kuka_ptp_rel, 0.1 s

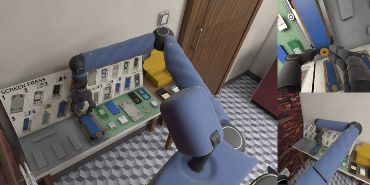R joints 106 22 -108 99 -76 12 105, 769 -31 61, 0 0 -100, 49 87 0, 30, tips 0 -28 177, 15 25 178, -15 25 178. Torso joints 597. Base. Camera -37 348 1057, 51 -52 -69, -64 -76 9

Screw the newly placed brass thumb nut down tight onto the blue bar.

PTP_REL {A1 0.46, A2 -0.15, A3 -0.60, A4 0.05, A5 0.48, A6 0.40, A7 -7.06}
GRIP(20.5)
SET_index({index_x 0.0, index_y -1.0, index_z 0.0})
SET_middle({middle_x 0.0, middle_y -1.0, middle_z 0.0})
